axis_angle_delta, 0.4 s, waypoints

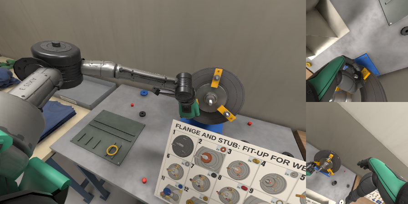R 473 -150 594, 0 0 -100, 100 0 0, 96, tips 15 -12 123, 21 106 124, 4 106 125, -13 107 122, -28 104 102. L 555 93 176, 91 1 -42, 41 23 88, 28, tips 22 -26 124, 24 -67 125, 5 -70 125, -10 -43 56, -22 -41 51. Base. Head 26 39. Camera 87 38 573, 68 33 -65, 43 -90 -1

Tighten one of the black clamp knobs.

right position: 0.0 -0.1 -0.1; rotation: 0.99 -0.16 -0.01 0.1
left position: 0.0 -0.3 0.1; rotation: -0.89 -0.01 0.46 6.1; gripper: 3.3; thumb: -0.1 0.3 0.0; index: 0.0 -0.3 0.0; middle: 0.0 -0.2 0.0; ring: 0.0 0.0 0.0; little: 0.0 0.0 0.0
base: 0.0 0.0 0.0
